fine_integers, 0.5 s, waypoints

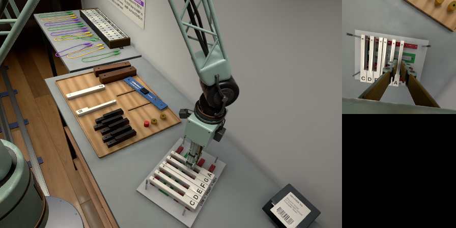R 585 -361 56, -1 0 -100, 96 27 0, 15. Base. Camera 142 -604 732, 55 48 -69, 74 -66 13
58526,-36111,5632,-18998,-24939,20,1545,0,0,0

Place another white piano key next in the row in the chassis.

57752,-32857,9215,-18925,-25121,14,1541,2,10,-2
